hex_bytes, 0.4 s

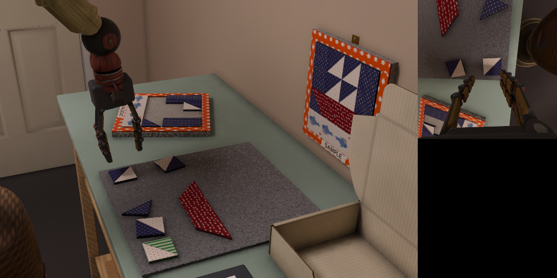R -207 573 1059, 8 100 6, -91 9 -41, 66. Base. Camera 653, 0 46 89, 100 0 0

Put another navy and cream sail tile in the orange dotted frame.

8658788F674F81D7DA80D800800800
